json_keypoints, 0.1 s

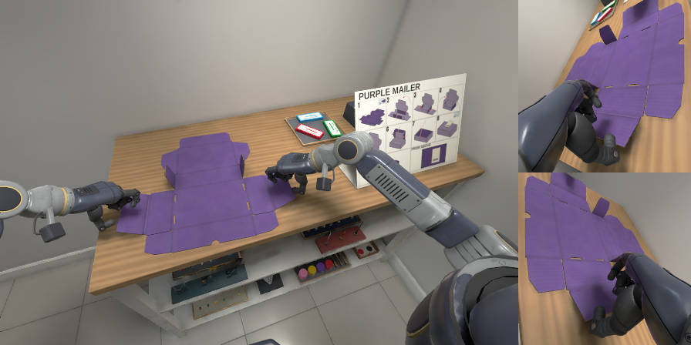R 510 -184 65, 8 10 -99, 62 78 13, 29, tips 17 16 107, 16 78 108, 6 44 74, -10 40 66, -21 39 59. L 511 253 65, 8 -9 -99, -61 78 -12, 30, tips 17 -16 107, 16 -78 108, 6 -43 74, -10 -40 66, -21 -39 60. Base. Head -13 46. Camera 111 -18 572, 67 -15 -72, -22 -98 0
{"right": {"points": [500.0, -195.5, 184.0, 494.6, -202.8, 61.8, 525.1, -164.5, 68.2], "thumb": [16.8, 16.4, 107.0], "index": [16.1, 78.0, 107.6], "middle": [6.2, 43.6, 74.4], "ring": [-9.8, 40.0, 65.8], "little": [-21.2, 39.0, 59.4]}, "left": {"points": [501.5, 264.7, 184.1, 496.1, 272.8, 61.9, 526.5, 233.9, 68.1], "thumb": [16.9, -16.0, 107.1], "index": [16.1, -78.0, 107.7], "middle": [6.1, -43.5, 74.3], "ring": [-9.8, -39.9, 66.1], "little": [-21.3, -39.0, 59.5]}, "base": [0.0, 0.0, 0.000], "head": [-0.224, 0.805]}

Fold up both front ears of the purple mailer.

{"right": {"points": [465.1, -176.9, 164.9, 458.3, -184.0, 42.8, 489.9, -146.3, 48.9], "thumb": [17.1, 16.4, 107.0], "index": [15.4, 77.6, 107.5], "middle": [6.2, 43.6, 74.5], "ring": [-9.8, 40.0, 65.7], "little": [-21.0, 39.0, 59.5]}, "left": {"points": [466.5, 247.0, 165.0, 459.9, 255.2, 42.9, 491.4, 217.0, 48.8], "thumb": [15.7, -15.6, 106.7], "index": [16.0, -78.0, 107.9], "middle": [6.1, -43.5, 74.7], "ring": [-9.9, -40.4, 66.1], "little": [-20.7, -39.0, 59.6]}, "base": [-0.1, -0.2, 0.000]}
